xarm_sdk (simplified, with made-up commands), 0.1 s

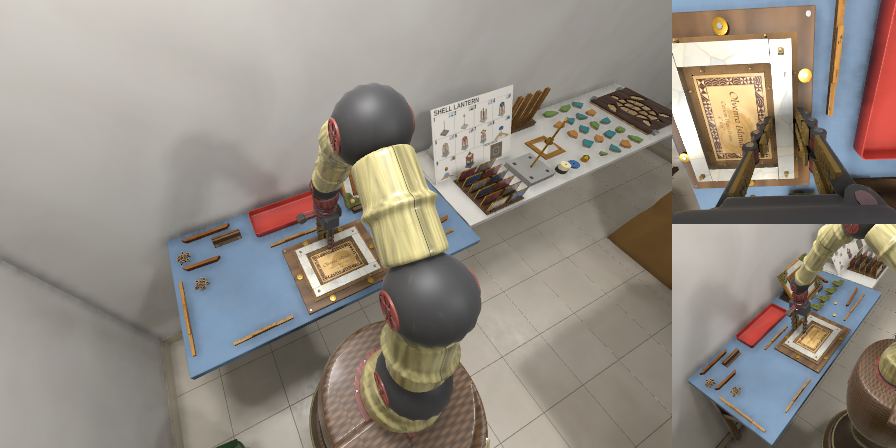R 522 -104 40, 0 0 -100, 100 -9 0, 37. Base. Camera 40 152 899, 50 -30 -81, -52 -86 0
arm.set_servo_cartesian([521.8, -103.6, 40.5, -180.0, -0.2, 84.8])
arm.set_gripper_position(238)
base.move(0.0, 0.0, 0.0)

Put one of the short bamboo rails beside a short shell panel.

arm.set_servo_cartesian([521.6, -103.9, 43.8, -180.0, -0.1, 84.8])
base.move(0.0, 0.1, 0.0)
